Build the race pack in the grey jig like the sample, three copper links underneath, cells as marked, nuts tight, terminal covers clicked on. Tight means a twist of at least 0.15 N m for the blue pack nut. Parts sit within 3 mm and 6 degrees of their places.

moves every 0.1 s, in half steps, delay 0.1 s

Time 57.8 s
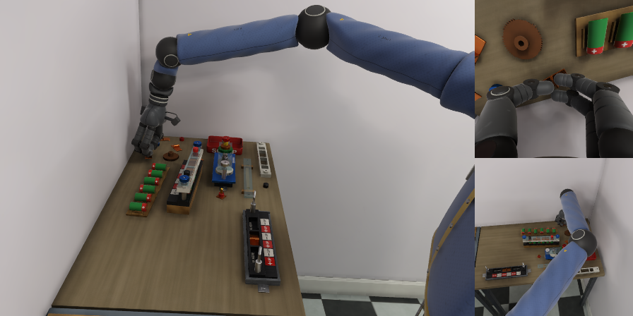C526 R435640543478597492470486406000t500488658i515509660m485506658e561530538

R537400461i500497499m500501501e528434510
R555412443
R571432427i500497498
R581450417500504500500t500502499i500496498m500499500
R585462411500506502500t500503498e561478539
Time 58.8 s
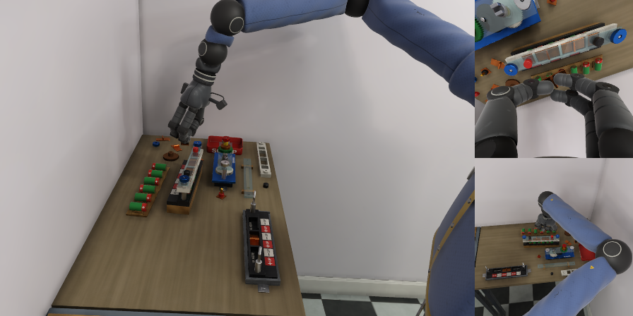C526 R472613504471596496462484409000t500488658i515509660m485505658e591510554

R588472407498512506500e534486513
R590472407498512506500e526484506
R588472405498510506500e520482504
R588472405498510506500e512480498
R588476405498510504500e504476492
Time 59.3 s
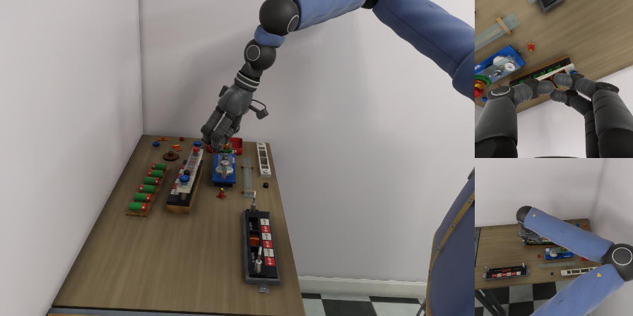C526 R498604477463593499453480414000t500488658i515509660m485504659e600503556

R585490409498508504500e492478486
R581506413498506504500e480484484
R567536427498504502500e466502483
R551566445e456528487
R531594464e452558499
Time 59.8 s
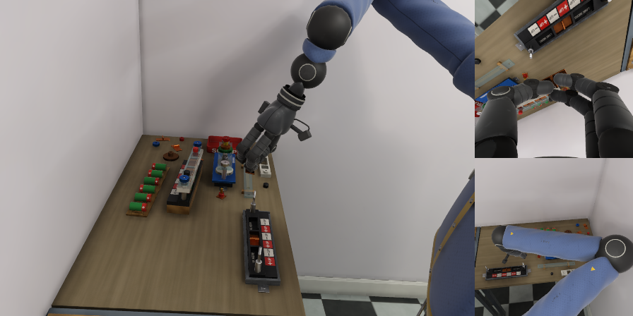C526 R517611457459591500449477417000t500488658i515509660m485504659e592500550

R518610480498500498500t500503499e452578503
R510610490i500495497e460584507
R504598494i500494497
R502568496t500504498
R502540498
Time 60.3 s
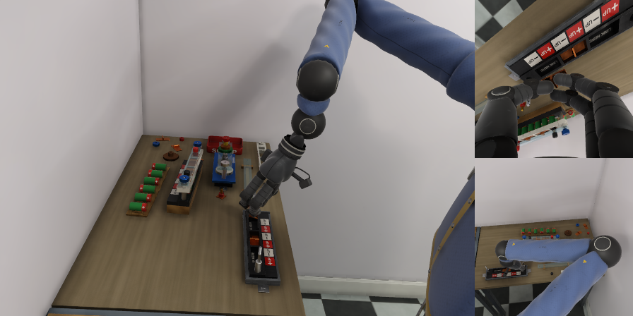C526 R520637454460592499448477417000t500488659i515509660m485504659e581517550

R502516498t500504497i500493496m500499499
Rt500503498i500494497m500500501
Rt500502499i500496498m500501501
Ri500496497
hold
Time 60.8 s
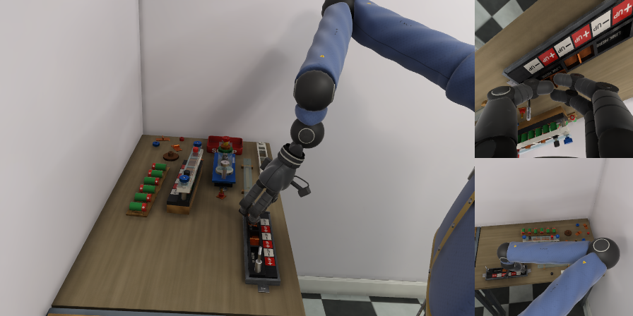C526 R520641454460592499449477417000t500488659i515509661m485505659e580522551

hold
hold
R500500496502494500500
R500504498504484500500
R502506498504482502500
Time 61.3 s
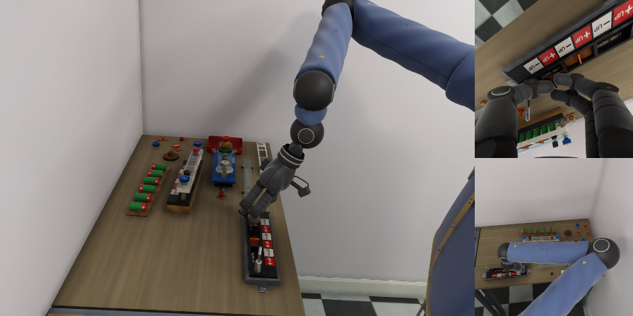C526 R519642454460592498454478414000t500488659i515509660m485505659e581523552

R502506498
R504504498500498500500
R504504498
R506502496e506502504
R506502496
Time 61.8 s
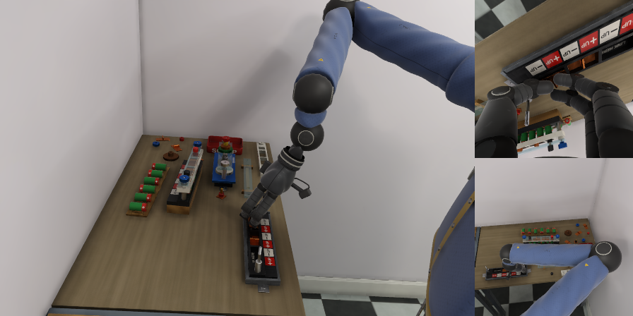C526 R520643454460591497457478412000t500488659i515508660m485505659e582525553

R504502498
R502504498
R502504498
R500498498
R502496498t500503498
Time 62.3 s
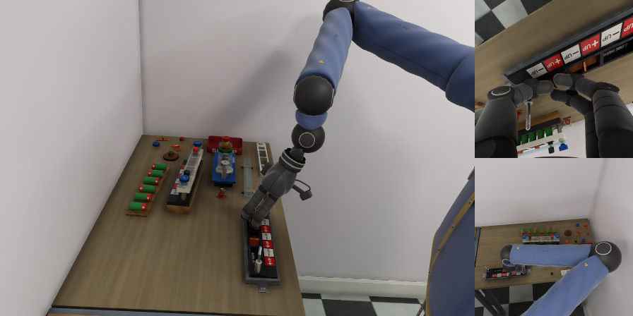C526 R521644455460591497457478412000t500488659i515508659m485505659e582525553

hold
hold
R500498496
hold
Rt500502498i500496499
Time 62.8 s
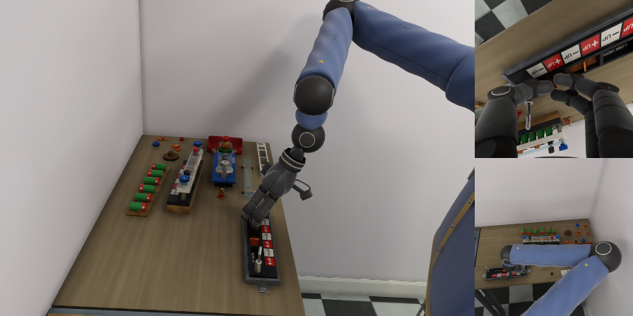C526 R521644454460591497457478412000t500488659i515508659m485505659e582525553

R502490498
R502482498
R502470498
R500458498
R496442498500500498500
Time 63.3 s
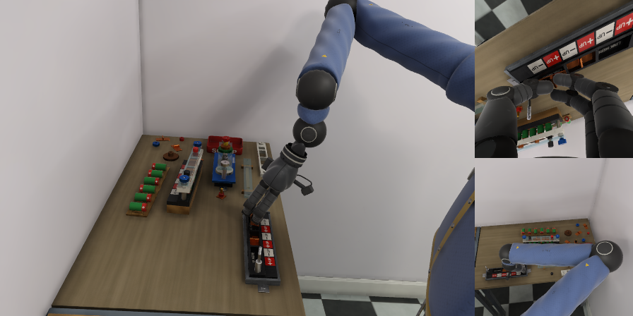C526 R521638455459591497457478412000t500488659i515508660m485505659e583521553

R490428498e524444496
R480432498502500496500t500503498e516448494
R468450495500500492500e504468490
R456482497500500490500
R448510499500500490500
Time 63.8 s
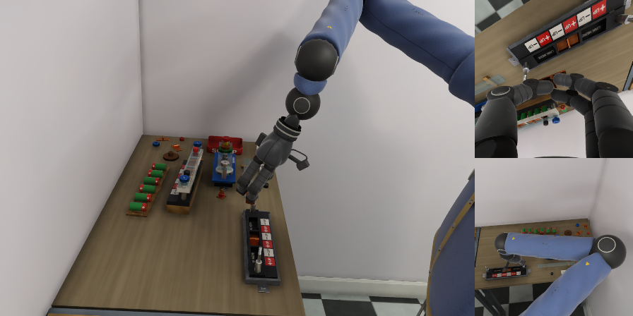C526 R514625454465593497456481412000t500488659i515508660m485505659e584510550

R440538497500500488500
R434558497500500484500
R444568497500500486500e446544473
R464568497500500490500m500500499e458542479
R484554498500500494500t500504497i500496498m500499499
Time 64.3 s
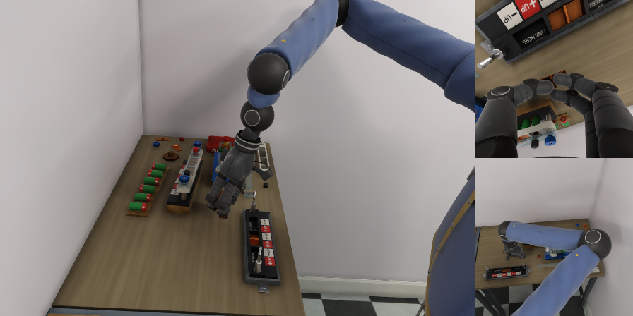C526 R500639455476597497454486412000t500488659i515508660m485505659e573518544

R496540498t500505497
R502522498
Rt500503498m500501500
Ri500497498
hold
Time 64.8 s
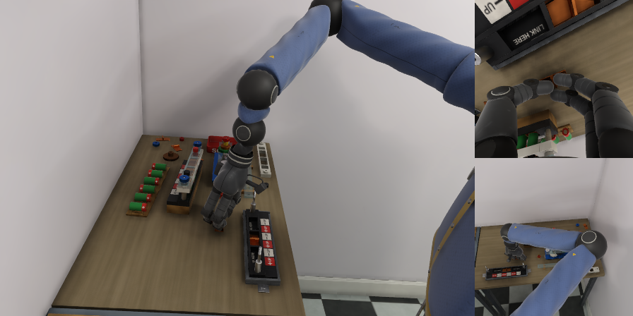C526 R499647455478598497454487412000t500488659i515508660m485505659e569524543

hold
hold
R500498498
hold
R500498498
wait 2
R500498498
R500502498
R500504498
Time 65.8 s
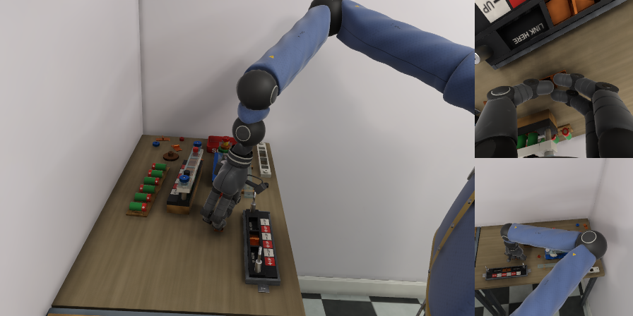C526 R498647455478598497454487412000t500488659i515508660m485505659e569524543

R502506498
R502506498
R500506498
R500504498
hold
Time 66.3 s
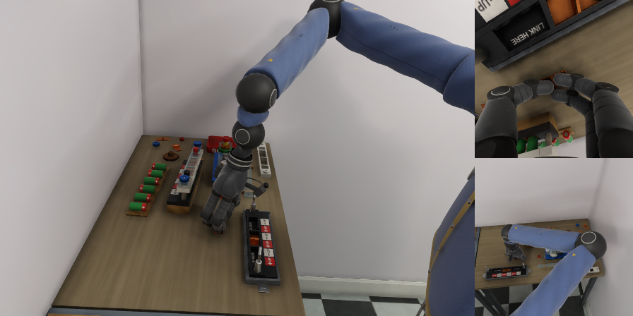C526 R498649455478598497454487412000t500488659i515509660m485505659e568526543

R500498498i500496498
Rt500502499
hold
R502498496
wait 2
Ri500497499
Rt500501500i500499500
Rt500499500i500501500m500501500
Rt500497500i500502500m500503500
Rt500496500i500504500m500504500
Rt500492500i500509500m500511501
Rt500492500i500510500m500512501
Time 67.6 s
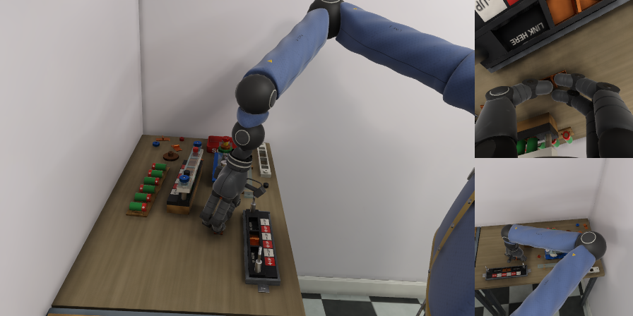C526 R498650455478598497454487412001t500486659i515510660m485508659e568526543

Rm500510501
hold
hold
hold
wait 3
R500482498
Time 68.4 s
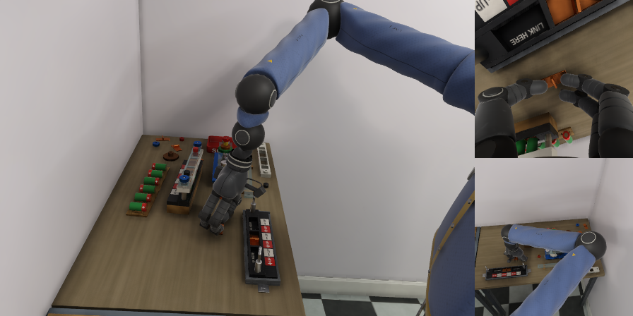C526 R498650455478598497454487412020t500478659i515520660m485520660e568526543

R498466500502504496500
R490454504502514480500
R480450508503520468500
R482456506502518472500e469458455
R488468504502512480500e479458464
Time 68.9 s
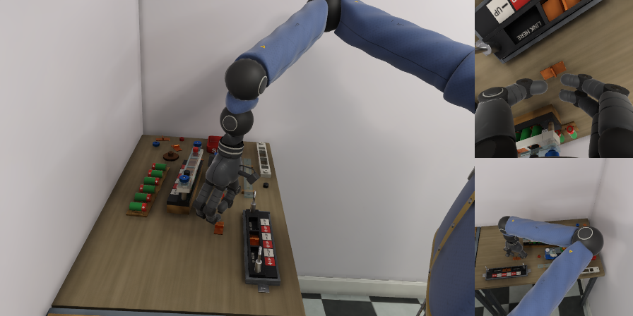C526 R496640456493600499444496418020t500478659i515520660m485520660e563517536

R496482502502506490500e488478480
hold
hold
hold
hold
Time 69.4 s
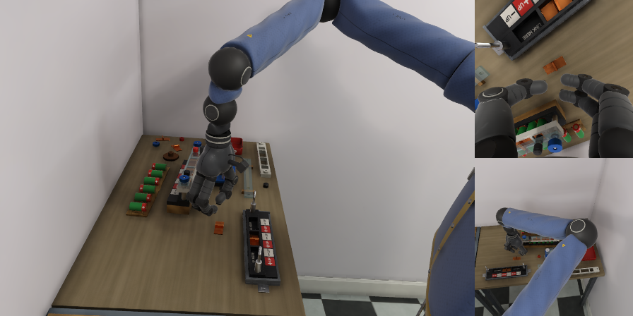C526 R495637457499600500440500420020t500478659i515520660m485520660e562514533

hold
R506506492500502500500
R510514488500504500500
R512526486500506500500
R512536486500506500500
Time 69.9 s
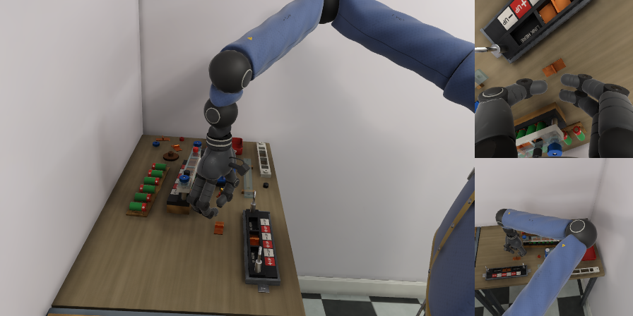C526 R496639456500600500439500421020t500478659i515520660m485520660e561517533

R508542490500504500500
R504540494e490528500
R502532498e494518500
R502520498e496516500
R502508496
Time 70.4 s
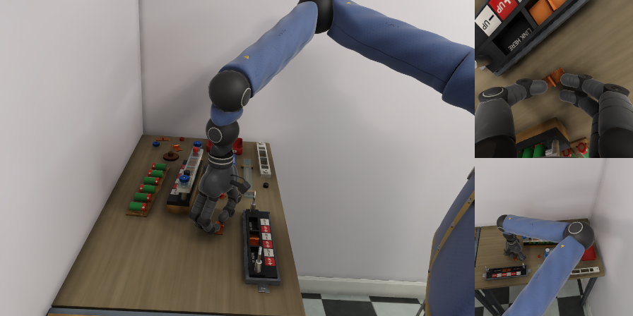C526 R498650454500600500437500423020t500478659i515520660m485520660e558523533

hold
hold
R500500498t500507500i500495500m500495500
hold
Rm500495500
Rt500503500i500495500m500495500
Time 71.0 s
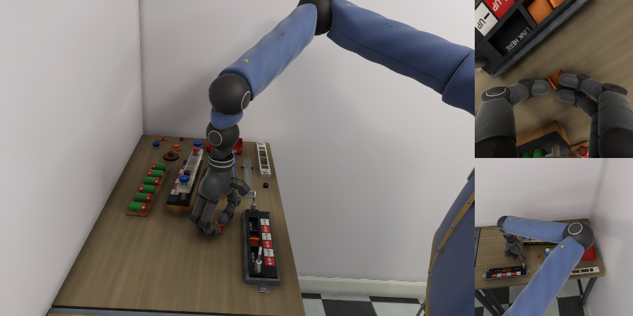C526 R498651454500600500437500423011t500483658i515517660m485517660e558523533

Rt500498500m500495500
Ri500496500m500495500
Ri500496500m500495500
Ri500496501m500495500
Ri500496501
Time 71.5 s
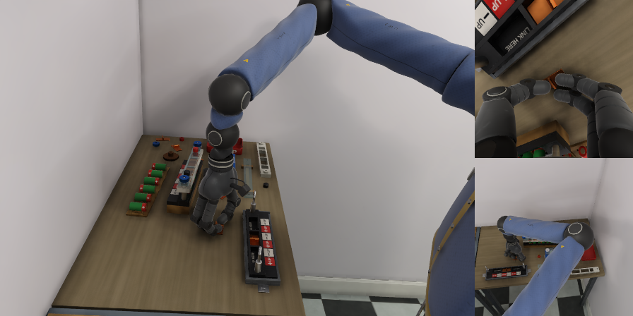C526 R498651454500600500437500423004t500483658i515510659m485509660e558523533

Rt500502500i500501500m500499499
Rt500505499i500499499m500498499
Rt500507498i500498498m500497498
hold
hold
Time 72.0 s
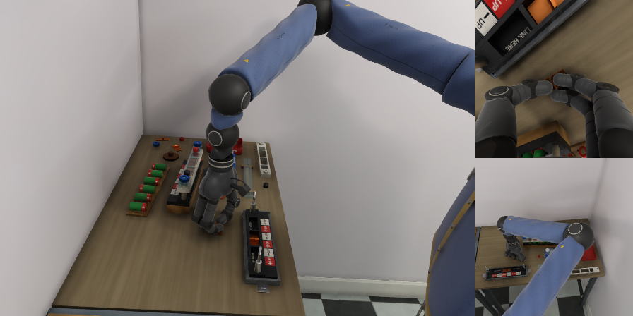C526 R498651454500600500437500423000t500487657i515508659m485504658e558523533

Ri500497499m500499500
Rm500499500
Ri500496499
Rt500503499m500499500
hold
Rt500504498m500499500
R502498498i500496498
R502490498i500495498
R502478498
R508458498
R518440498
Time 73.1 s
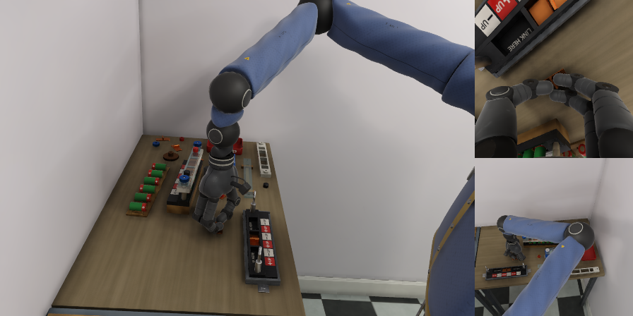C526 R498649454500600500437500423000t500487658i515508660m485503658e559522533

R536420499500498504500e538450519
R552406499500496508500e556440529
R558404499500494512500e565442535
R556418499500492516500e565454533
R548448499502494514500
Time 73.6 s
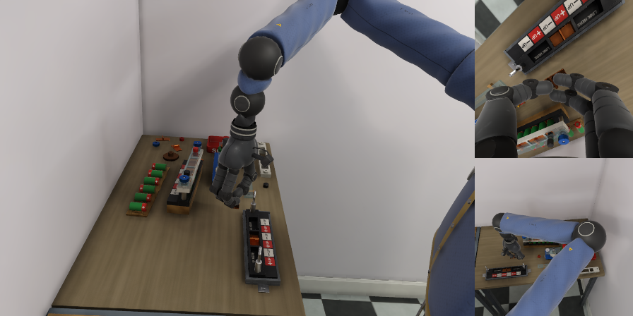C526 R510625455491600500440495420000t500487658i515508660m485503658e575505541

R542482499502496508500
R532524497500494508500
R522558498500494508500
R514580498e486556514
R506582496500500502500e480558508
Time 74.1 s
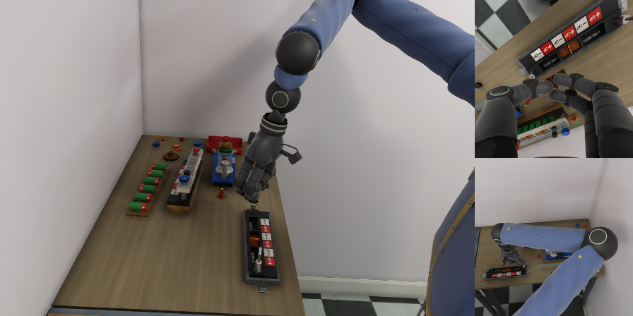C526 R519630455482598500444490417000t500487658i515508660m485503658e577511545

R502562496e486550508
R502536498e494532506
R502514498
R502502498
hold
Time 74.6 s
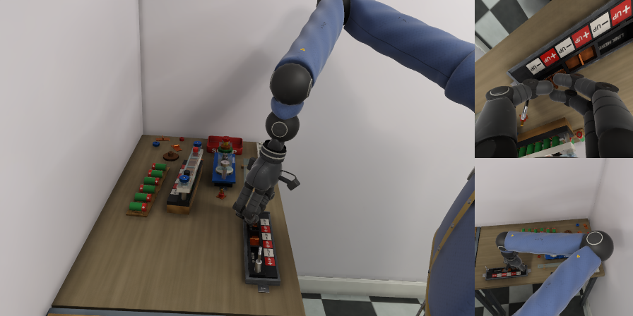C526 R519642455481598500444489418000t500487658i515508660m485503658e575518546

hold
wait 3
R502500496
R502502496
R500504496500502500500
R500504498
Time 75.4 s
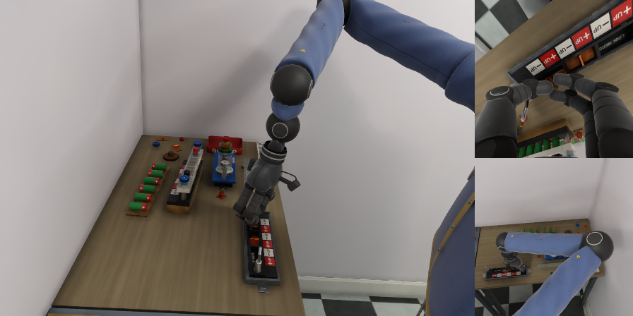C526 R519643454481598500444489418000t500487658i515508660m485503658e574519546

R504504498
R506502498
R506502498
R506502498
R504502496
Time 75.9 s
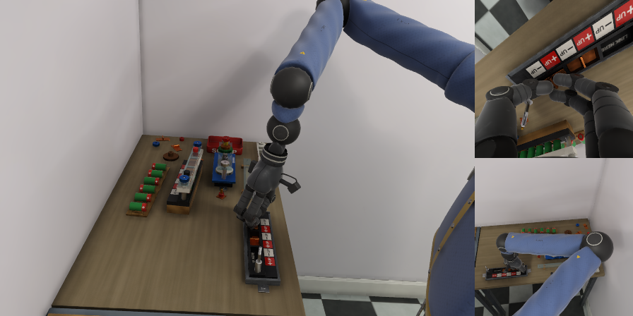C526 R520644455481598500444489418000t500487658i515508660m485503658e574520546

R502502496
R500504498
R500504498
R502498498
hold
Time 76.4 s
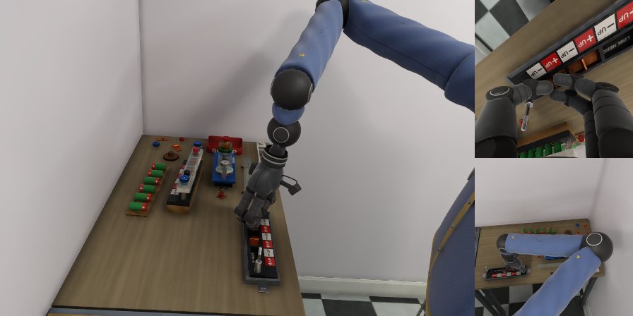C526 R520645454481598500444489418000t500487658i515508660m485503658e574520546

hold
hold
hold
hold
R502488498
R502478498
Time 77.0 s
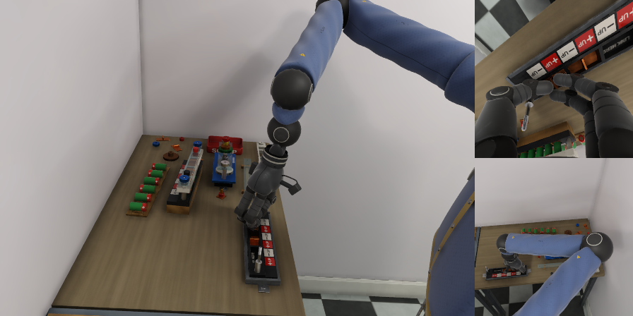C526 R520645454481598500444489418000t500487658i515508660m485503658e574520546

R500466498
R498452498
R494436498
R490428496e520452496
R478438496
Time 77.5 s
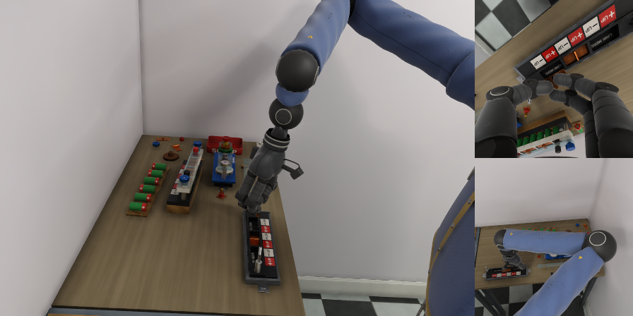C526 R519630455481598500444489418000t500487658i515508660m485503658e578510546

R466460497t500504499i500494497m500499500
R454492499502500496500
R446518499502500492500
R438544497500500486500e448532471
R434562497500500480500e437540461
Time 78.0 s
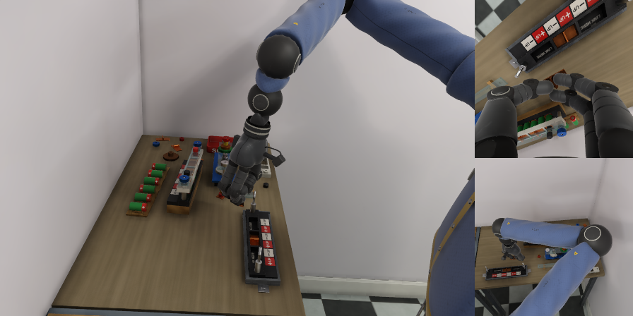C526 R508629455486599500443492418000t500488659i515508660m485503659e574509542

R450570497500500482500e441546463
R470566498500500486500
R488550498t500504498i500493496m500498499
R498534498502500500500
R502516498
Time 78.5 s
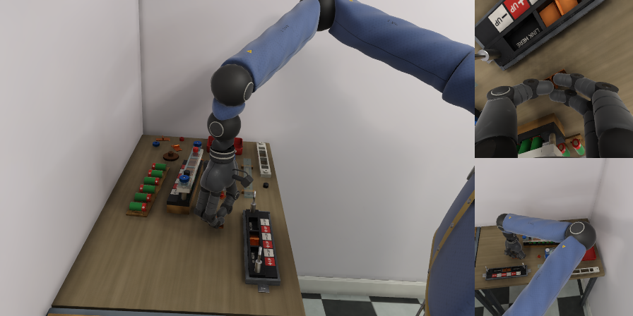C526 R498647455499600500443500418000t500488659i515508660m485502658e560521534

hold
R500498498500500500500
hold
R502498498
R502500498
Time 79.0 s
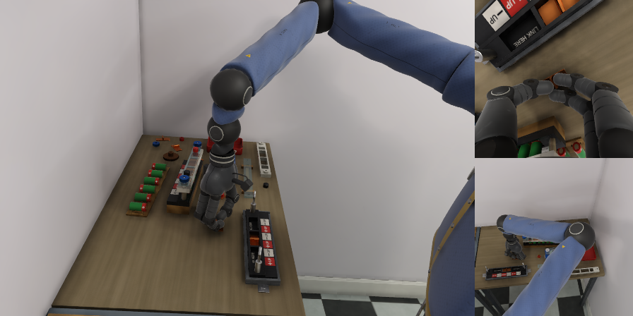C526 R498648455499600500443500418000t500488659i515508660m485502658e559522533

R502504498
R500506498
R500506498
R500506496
R502506496
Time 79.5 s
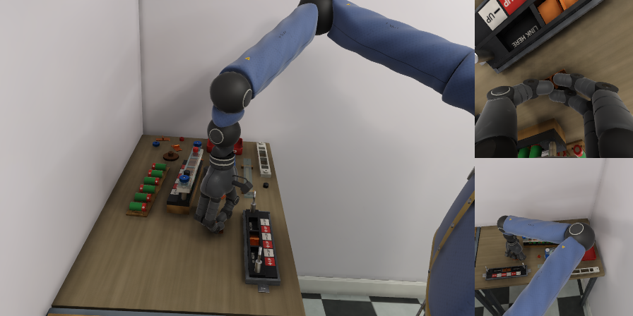C526 R498650455499600500443500418000t500488659i515508660m485502658e559523533

hold
R500498498
R500498498
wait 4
Ri500494497
Rt500501499i500498499m500499500
Rt500499500i500501500m500501500
Rt500498500i500502500m500502500
Rt500496500i500504500m500504500
Rt500495500i500506500m500507500
Rt500490500i500511500m500516501
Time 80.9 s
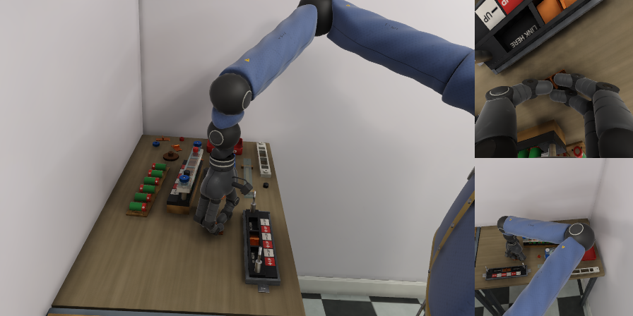C526 R498650455499600500443500418000t500485659i515511660m485505659e559524533

Rt500494500
Rm500510501
hold
hold
hold
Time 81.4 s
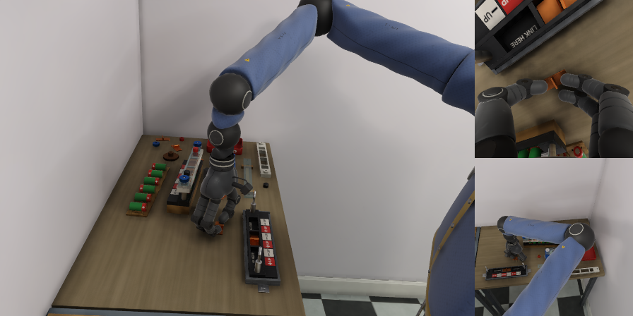C526 R498650455499600500443500418020t500478659i515520660m485520660e559524533

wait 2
R502484498
R500470500
R492452504500502500500
R484442508500504498500e512468502
R484450508500504498500e508452490
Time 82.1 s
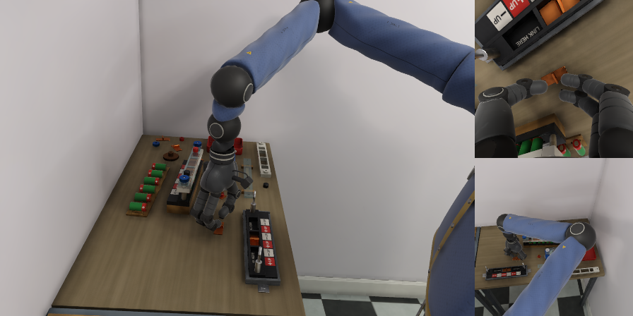C526 R497643456499600500442500419020t500478659i515521660m485520660e561518534

R490466504500504500500e506446484
R496482500e504466490
R500492498e502492498
hold
hold
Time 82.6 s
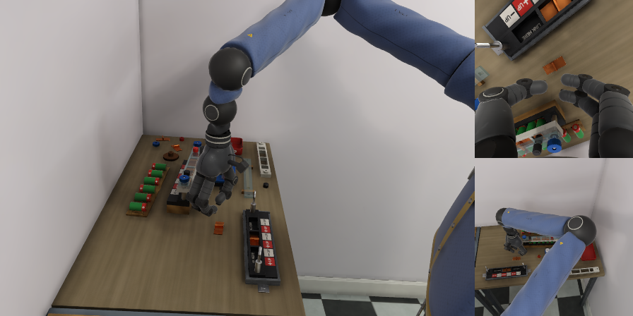C526 R495637457500600500440500420020t500478659i515521660m485520660e562510531

hold
hold
hold
R504506494500502500500
R510516490
R512526486500506500500
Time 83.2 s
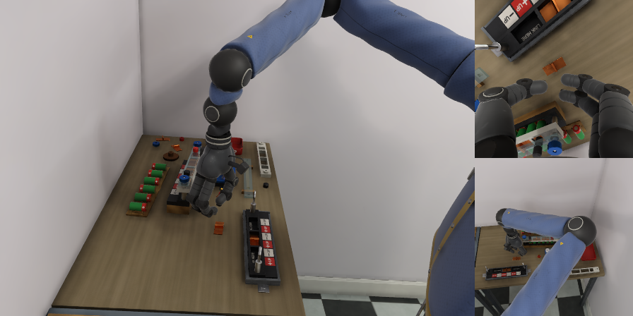C526 R496639456500600500440500420020t500478659i515521660m485520660e562511532

R512536486500508498500
R510542490500506498500
R506542494
R502532498
R500520498e494512498
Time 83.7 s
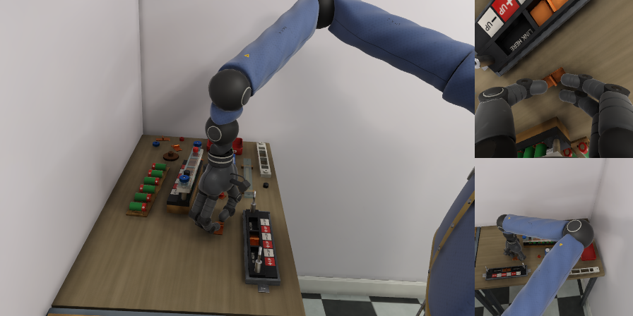C526 R498649454501600500436500423020t500478659i515521660m485520660e559518532

R500508496
hold
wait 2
Rt500506500i500496500m500495500
hold
Ri500496500
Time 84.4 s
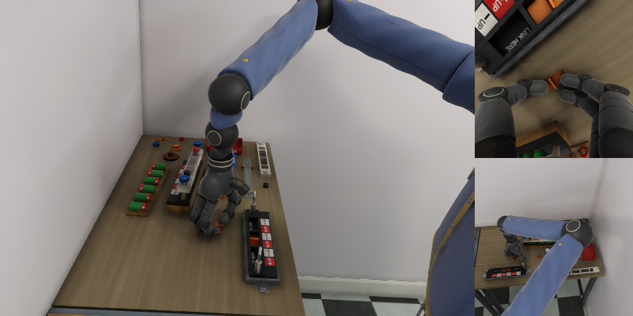C526 R498651454501600500436500423018t500479658i515520660m485519660e558519531

Rt500503500i500496500m500495500
Rt500502501i500496501
Rt500502501i500496501m500495501
Rt500498500i500496500m500495500
Rt500498500i500495500m500495500
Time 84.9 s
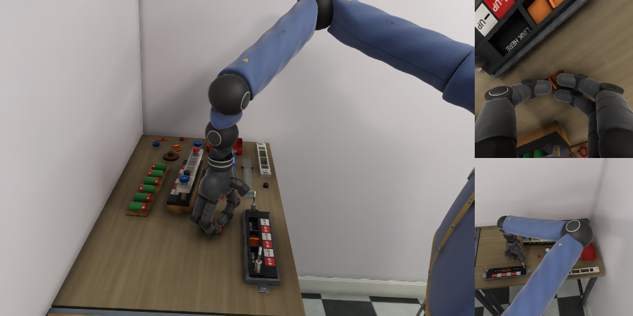C526 R498651454501600500436500423004t500485659i515513660m485511660e558519531

Ri500495500
R502498500i500496501
R502498500t500502500i500501500m500499499
Rt500505498i500500499m500497498
Rt500506498i500499499m500496498
